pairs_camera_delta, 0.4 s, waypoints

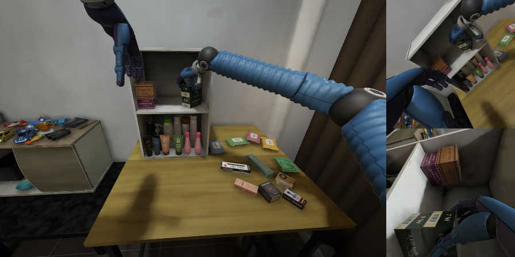R -16 -211 772, 8 41 91, -89 -38 25, 68, tips 14 1 143, 23 84 142, 6 83 142, -11 84 138. L -164 -134 372, -1 89 46, 7 46 -88, 116, tips 15 27 139, 23 -111 142, 6 -111 142, -10 -112 137. Camera 572, 1 -89 -46

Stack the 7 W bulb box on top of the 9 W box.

R: position x=+1 y=+2 z=+3 rotation rx=+0.2 ry=+0.0 rz=+0.0 grip=-15 thumb thumb_x=+0 thumb_y=+8 thumb_z=+1 index index_x=+0 index_y=-6 index_z=-1 middle middle_x=+0 middle_y=-3 middle_z=+0 ring ring_x=+0 ring_y=-2 ring_z=+0 | L: position x=+0 y=+0 z=+0 rotation rx=+0.1 ry=+0.0 rz=+0.0
